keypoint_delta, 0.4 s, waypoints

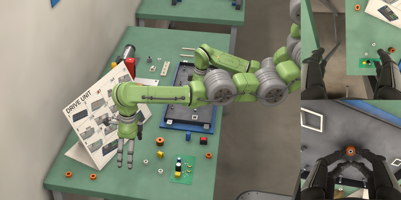R 198 1212 1601, -14 99 -2, 13 0 -99, 18, tips 18 -17 147, 18 17 147, -18 8 145, -18 -8 145. L -90 1027 1047, 0 100 0, 21 0 98, 126, tips 18 74 147, 18 -74 147, -18 -74 147, -18 74 147. Base. Camera 1246, -1 61 79, 100 2 0

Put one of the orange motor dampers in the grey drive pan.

R500501500500499504500499495t500499500i500501500m500502500r500498500 L500500500499501500499500500 B500500500
